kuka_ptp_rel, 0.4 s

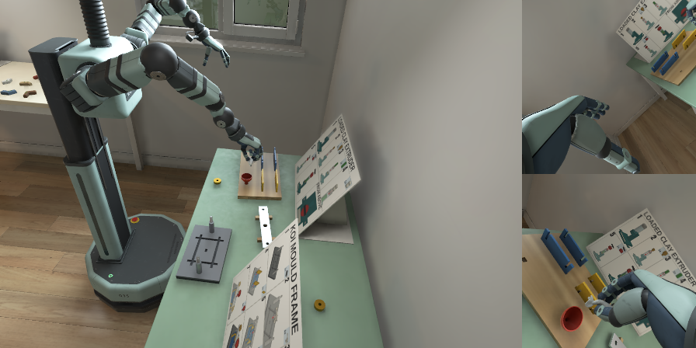R joints 121 19 32 101 26 14 -21, 574 -138 135, 2 1 -100, 99 15 2, 9, tips 13 27 104, 20 46 105, 5 50 105, -9 34 52. L joints 167 69 48 135 77 -6 -29, 400 299 330, 0 0 -100, -100 0 0, 81, tips 13 10 103, 18 -89 104, 3 -89 105, -11 -90 102. Torso joints 766. Base. Camera 570 -1108 792, 4 80 -60, 100 0 6

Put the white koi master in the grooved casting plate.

R: PTP_REL {A1 -1.31, A2 0.55, A3 -1.03, A4 -0.63, A5 -1.90, A6 0.15, A7 -2.20}
R: GRIP(0.0)
L: PTP_REL {A1 0.09, A2 0.05, A3 0.03, A4 0.13, A5 0.08, A6 -0.03, A7 0.08}
